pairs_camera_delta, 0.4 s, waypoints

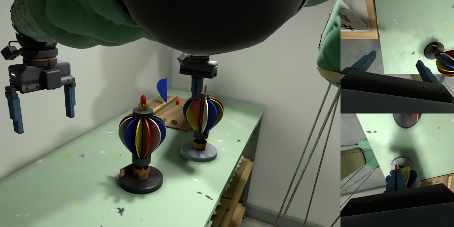R 85 -55 989, -5 93 35, -89 -20 41, 3. L -268 12 647, -5 93 35, 61 -25 75, 110. Base. Camera 547, 6 -93 -35

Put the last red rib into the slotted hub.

R: position x=+5 y=+20 z=+20 rotation rx=+0.2 ry=-1.6 rz=-0.2 grip=-3 | L: position x=+0 y=+0 z=+0
